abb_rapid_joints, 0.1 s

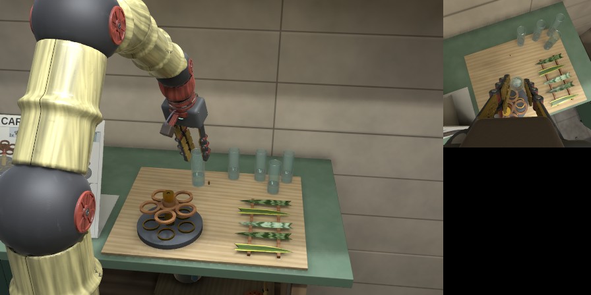R joints 29 1 27 94 -8 36 16, 567 -320 1063, 28 -25 -93, -64 -77 1, 33. Torso joints 177. Camera -454 -66 1665, 83 -26 -49, -29 -96 1
MoveAbsJ [28.9,1.1,27.3,94.1,-7.6,35.8,16.0], vmax, fine, tool0;
g_MoveTo 32.7;
Set_torso [177.2];

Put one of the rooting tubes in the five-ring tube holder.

MoveAbsJ [26.4,-2.4,27.8,97.5,-8.6,36.2,19.3], vmax, fine, tool0;
g_MoveTo 0.0;
